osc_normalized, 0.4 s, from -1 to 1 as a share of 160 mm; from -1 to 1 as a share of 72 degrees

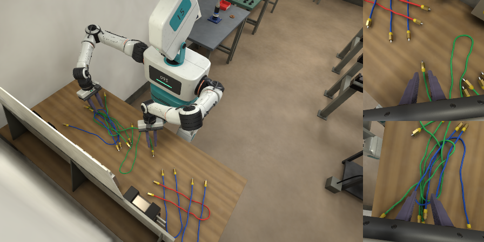R 361 -344 70, 0 18 -98, 100 0 0, 40. L 358 78 60, 23 23 -94, 72 -70 0, 26. Base. Camera 767 444 1095, -51 -26 -82, -56 83 9

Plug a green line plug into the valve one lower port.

[0.016, -0.020, -0.169, -0.003, 0.003, 0.002, 0.43, 0.000, 0.000, 0.000, 0.000, 0.000, 0.000, 0.60, 0.000, 0.000, 0.000]
